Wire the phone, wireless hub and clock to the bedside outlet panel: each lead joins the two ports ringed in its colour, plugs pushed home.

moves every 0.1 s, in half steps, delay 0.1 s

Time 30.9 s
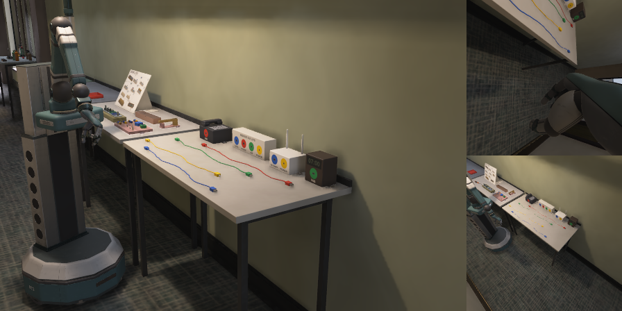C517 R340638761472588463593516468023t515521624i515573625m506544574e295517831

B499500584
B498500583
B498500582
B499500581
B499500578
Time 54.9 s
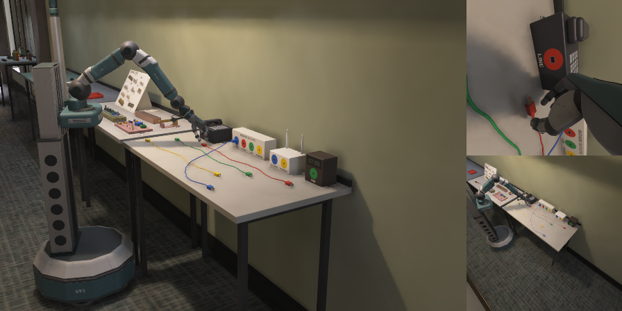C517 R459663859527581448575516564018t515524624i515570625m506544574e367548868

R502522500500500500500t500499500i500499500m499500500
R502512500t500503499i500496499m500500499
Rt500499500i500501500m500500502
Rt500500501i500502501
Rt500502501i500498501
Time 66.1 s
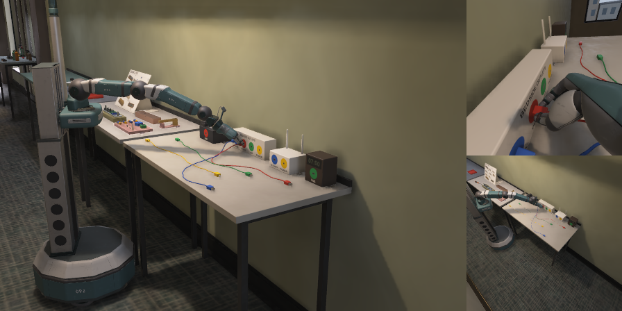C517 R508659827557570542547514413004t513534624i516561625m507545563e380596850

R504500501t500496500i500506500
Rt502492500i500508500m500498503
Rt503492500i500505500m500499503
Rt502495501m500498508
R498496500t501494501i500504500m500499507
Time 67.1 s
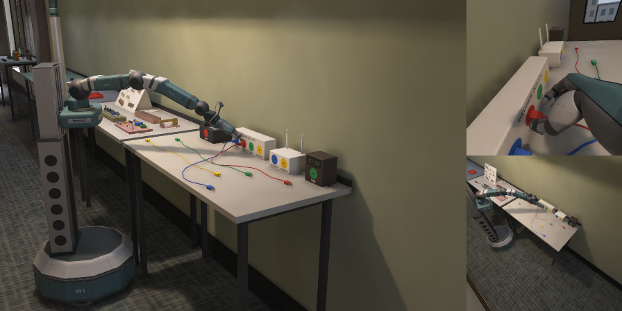C517 R503651826557571541548512413023t515520624i515573626m506544574e378579849

R413474543481480512500
R412482551482476514500
R412484553480474515500
R412486555480472515500
R414486557482472514500
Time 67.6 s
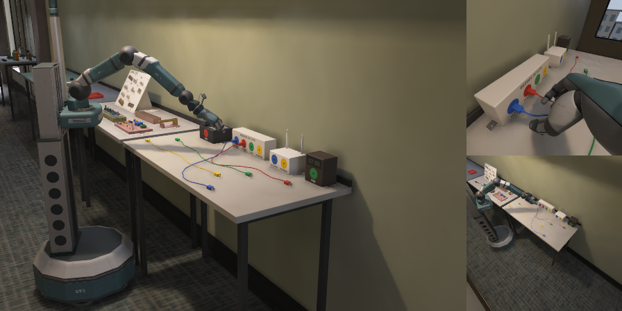C517 R479643836542583538562504422023t515520624i515573626m506544574e367550854

R423488562481472512500
R430490565481470512500
R440492568481468512500
R450494571483468512500
R459494572483468512500
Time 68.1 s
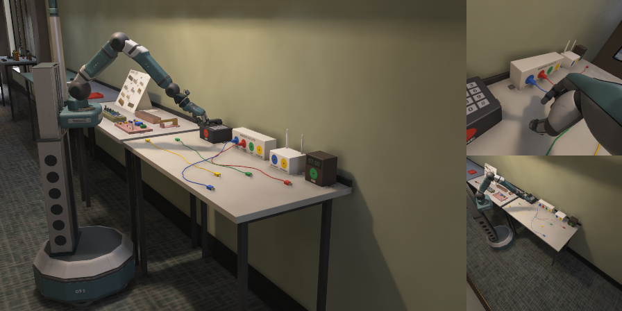C517 R458640852523592530581499441023t515520624i515573626m506544574e355535861

R463494573483466510500
R467496573485468508500
R471496574485468508500
R475496574485466508500
R477496573487466508500
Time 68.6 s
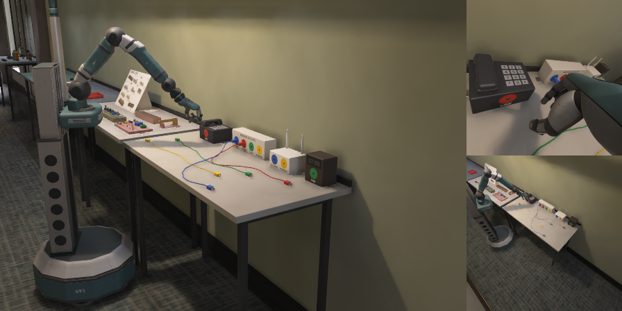C517 R447639870508598520595499469023t515520624i515573626m506544574e349529868

R479496575487468506500
R481498575487468506500
R483498575487466506500
R483498577486466504500
R485498576488466503500
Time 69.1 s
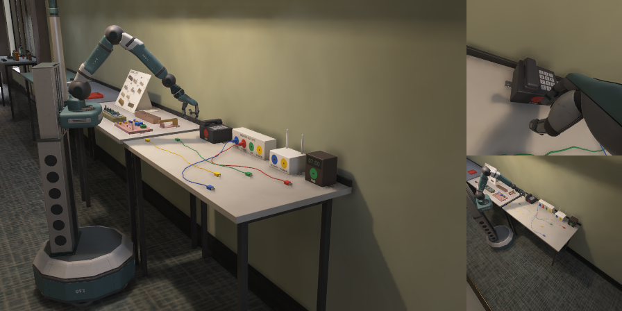C517 R441639889498600507600502500023t515520624i515573626m506544574e347528875

R487498576488466503500
R487500576488466503500
R488500578488466503500
R490498578488466503500
R492498578488466501500
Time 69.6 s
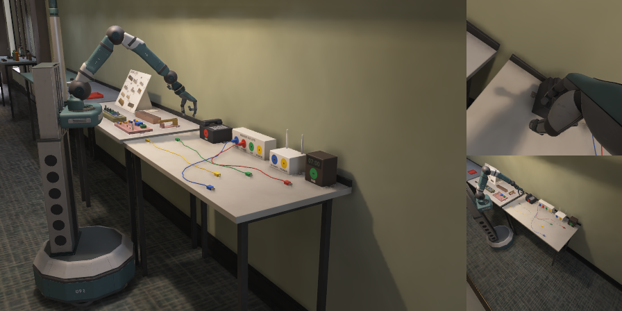C517 R437638909495600493595507532023t515520624i515573626m506544574e347529883

R492500578488466501500
R492500578488468501500
R493500571490470501500
R493500557492476501500
R494500535496486500500
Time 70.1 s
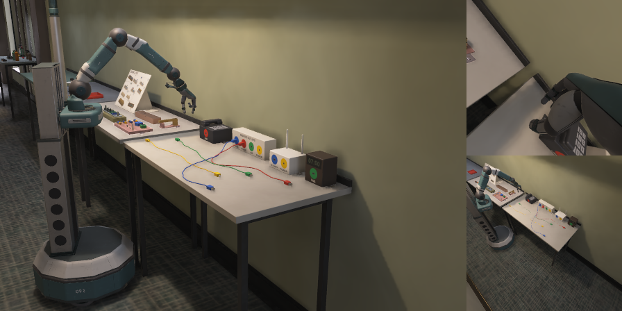C517 R435638928497598480580514558023t515520624i515573626m506544574e349532892

hold
hold
R500500500
hold
B498500495
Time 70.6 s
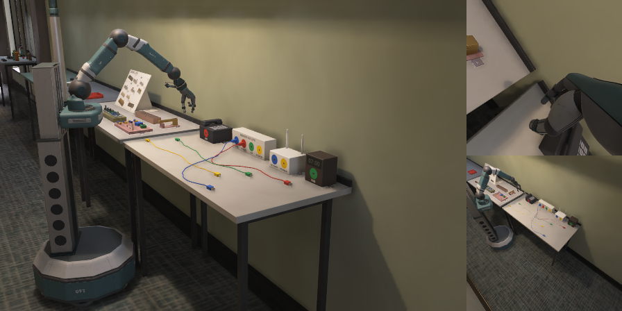C517 R435638933498597478576516563023t515520624i515573626m506544574e349533894

B495500487
B492500478
R500500498 B488500470
R500500498 B485500462
B483501455
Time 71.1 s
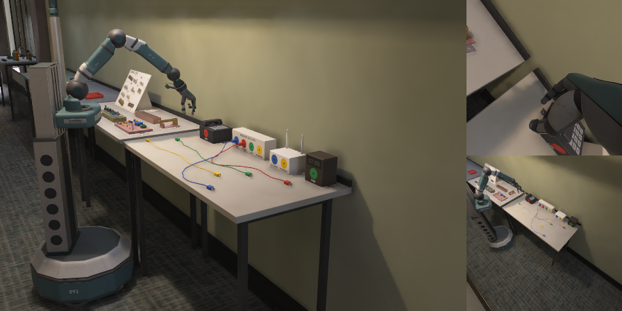C517 R435638919496597478582516556023t515520624i515573626m506544574e347533888

R500498498 B480501447
R502500498 B477501441
B475501437
B474501431
R500500498 B473502426
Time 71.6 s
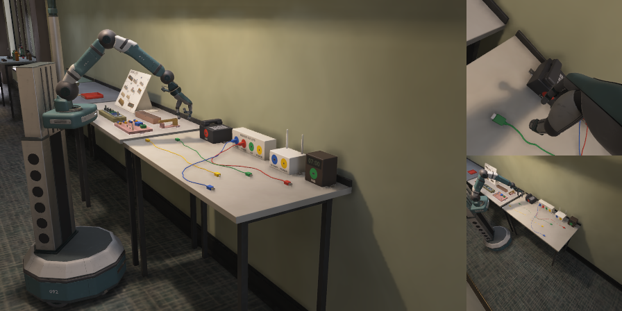C517 R430638882492597479592516536023t515520624i515573626m506544574e338533873

B472502422
B471502422
B471502422
B472502422
B472502423
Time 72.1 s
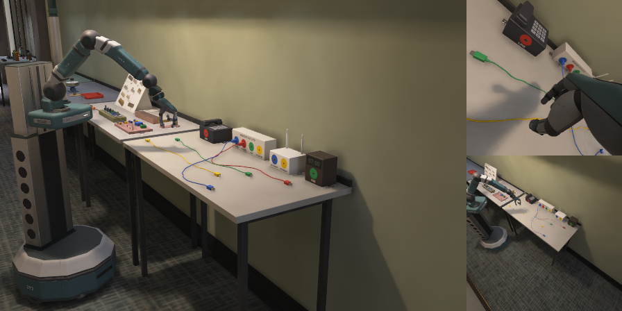C517 R412638837486597483599516506023t515520624i515573626m506544574e321533856

B473502427
B475502431
B477502435
B479502442
R500500500 B481502449
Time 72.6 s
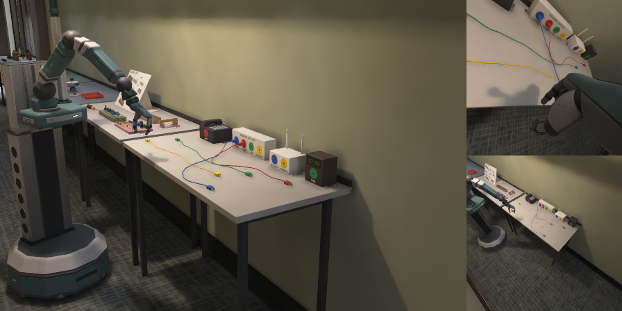C517 R384638803482597487597516480023t515520624i515573626m506544574e302533846

B484501457
B487501465
R502502500 B490501472
B494501480
R500500500 B497501490
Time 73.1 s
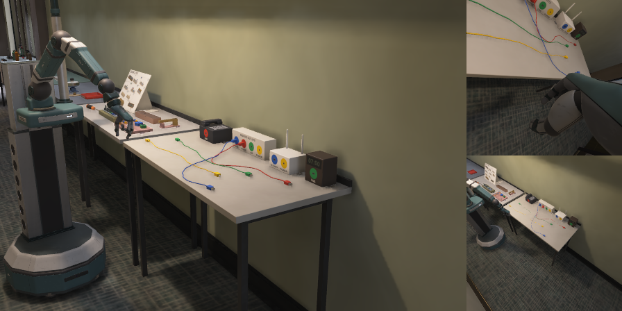C517 R367638789480598490593515466023t515520624i515573626m506544574e290533843

R502500500 B501501495
B505501497
B510501496
B515501495
B520501494
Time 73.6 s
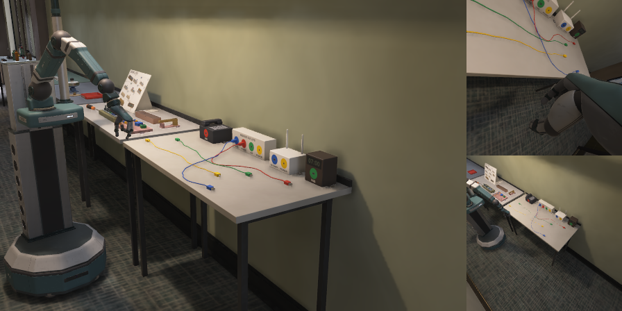C517 R368638787480598490593515466023t515520624i515573626m506544574e290533841

B525500492
B530500490
B534500490
B538500490
B542499489
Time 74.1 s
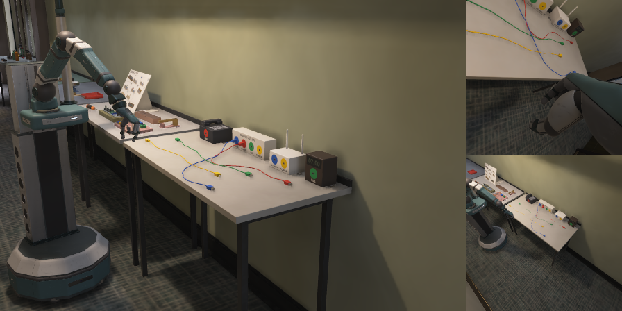C517 R378638775480598490593515466023t515520624i515573626m506544574e300533830

R500500500 B546499489
B550499491
B553499491
B556498491
B560498492
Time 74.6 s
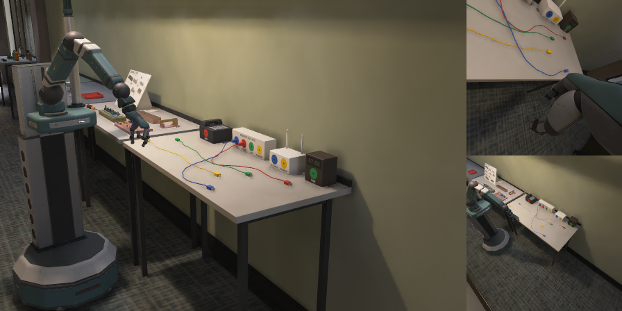C517 R394638752480598490592515464023t515520624i515573626m506544574e315533809

B563498495
B566498496
B567498496
B569498497
B571499499
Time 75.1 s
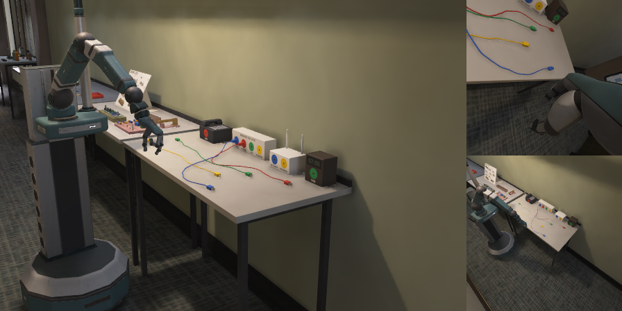C517 R413638720480598491591515462023t515520624i515573626m506544574e336533780

B573499499
B573499498
B573499498
B574499498
B574499498
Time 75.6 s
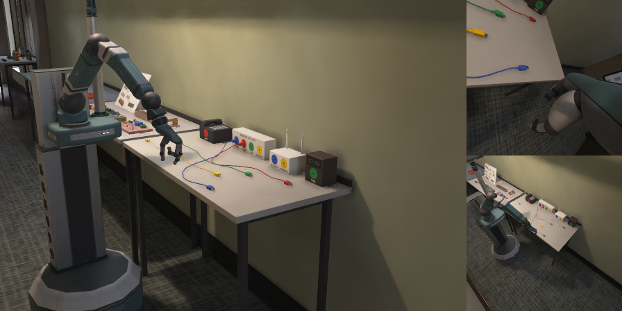C517 R436638687480598491591515461023t515520624i515573626m506544574e359533748

B574499498
B573499498
B572499498
B570499498
B568500498
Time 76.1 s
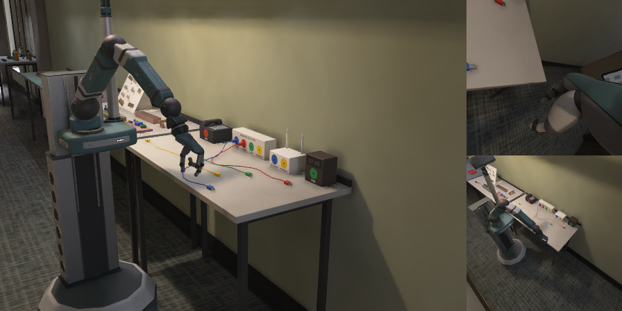C517 R459638652479598492590516460023t515520624i515573626m506544574e383533714

B566500498
B565500497
B562499497
B559500497
B556500498
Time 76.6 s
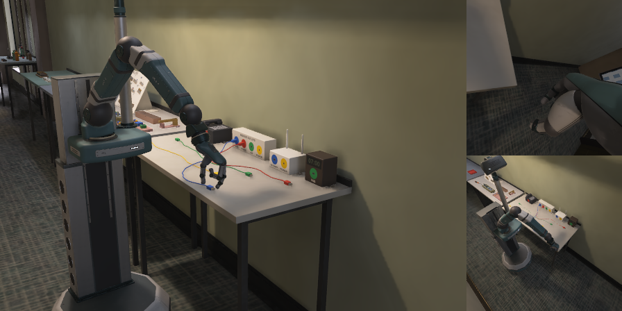C517 R478638621479598492590516459023t515520624i515573626m506544574e403533684

B552500498
B549500497
B545500498
B541500498
B537500498
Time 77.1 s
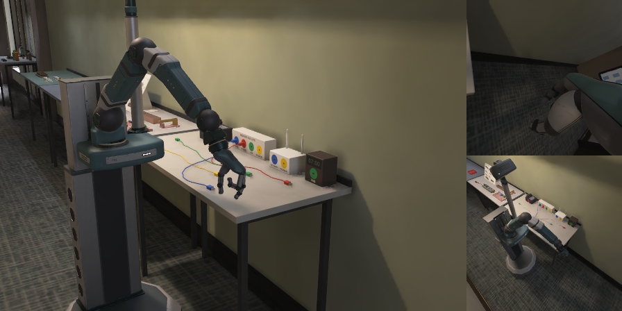C517 R493638598479598492589516458023t515520624i515573626m506544574e419533660

B533500498
B528500498
B523500499
B519500499
B514500499
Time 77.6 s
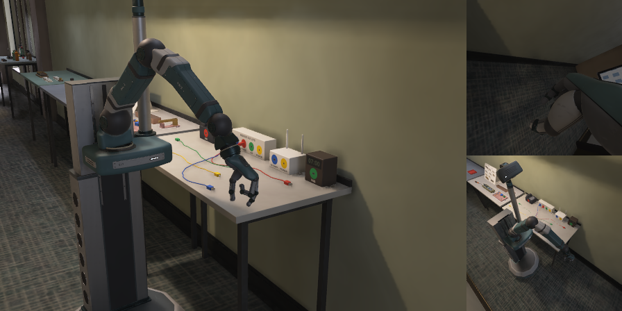C517 R501638584479598492589516458023t515520624i515573626m506544574e429533646

B509500499
hold
B500500503
B500500512
B500500525
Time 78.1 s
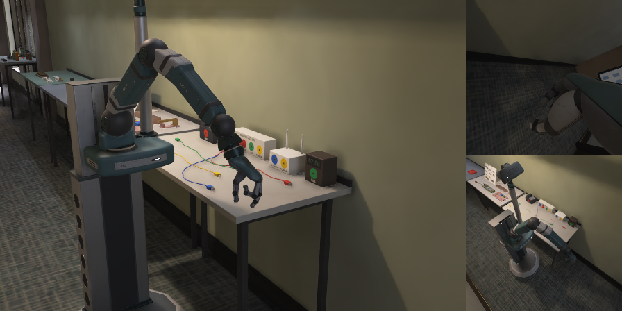C517 R504638583479598492590515458023t515520624i515573626m506544574e431533643

R502500500 B500500537
R500500502 B500500547
R500500502 B500500555
B500500563
R500500502 B500500570
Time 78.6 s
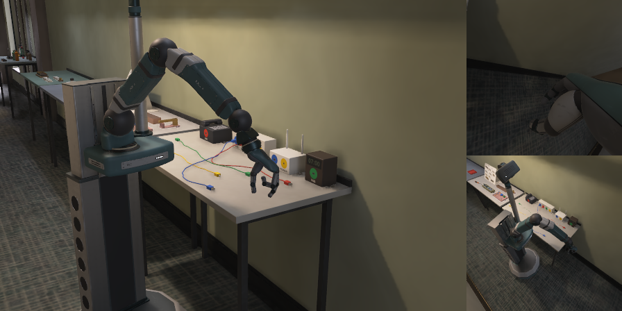C517 R521638605481598489595515474023t515520624i515573626m506544574e438533651

B500500574
B500500576
B500500577
B500500576
B500500574
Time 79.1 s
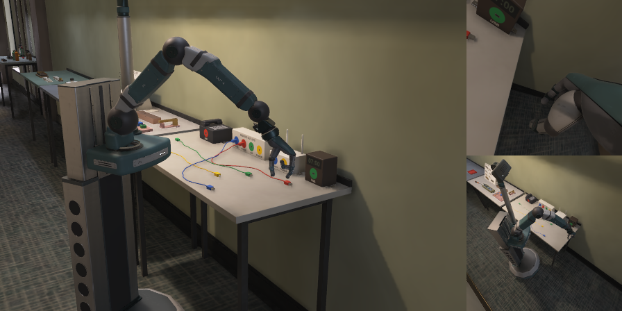C517 R539638649485598484599515502023t515520624i515573626m506544574e447533669

B500500569
B500500562
B500500555
B500500547
B501499537
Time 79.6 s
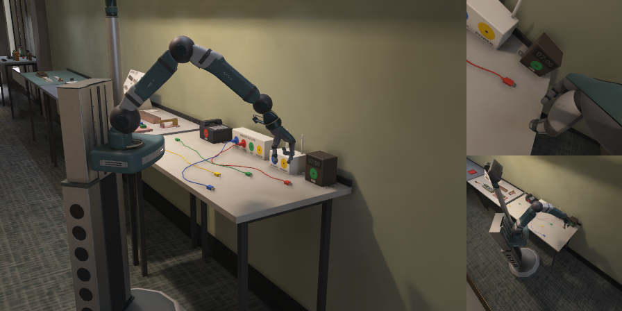C517 R545638689489598481595515526023t515520624i515573626m506544574e450533686

R500500498 B501499525
B500499514
R500498498
R500498498
hold
